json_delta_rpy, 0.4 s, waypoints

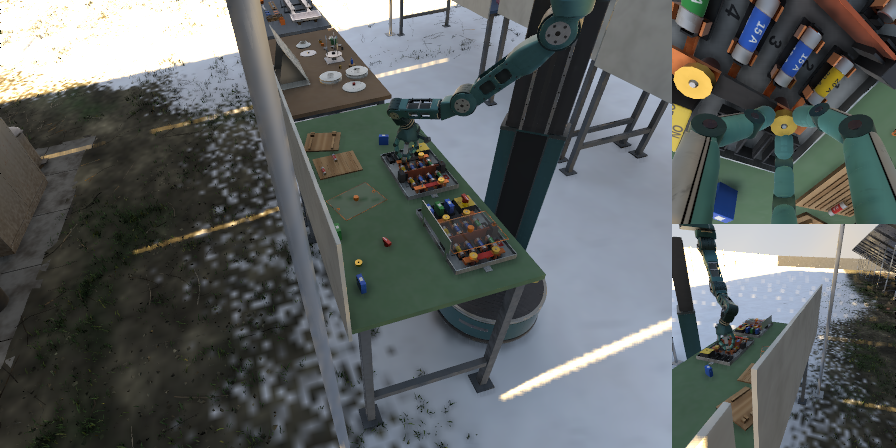R 67 -459 903, 9 -9 -99, 75 -65 13, 20, tips 0 -18 152, 16 9 152, -16 9 152. Base. Camera 1405 72 1890, -60 -41 -69, -50 86 -9

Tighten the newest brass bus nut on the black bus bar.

{"arm": {"position": {"x": 0.8, "y": -0.3, "z": 0.7}, "rotation": {"roll": 0.6, "pitch": -0.1, "yaw": -54.1}, "grip": 0.03, "thumb": {"thumb_x": 0.0, "thumb_y": 12.0, "thumb_z": -5.1}, "index": {"index_x": -13.7, "index_y": -7.8, "index_z": -7.9}, "middle": {"middle_x": 16.0, "middle_y": -9.0, "middle_z": -9.0}}}
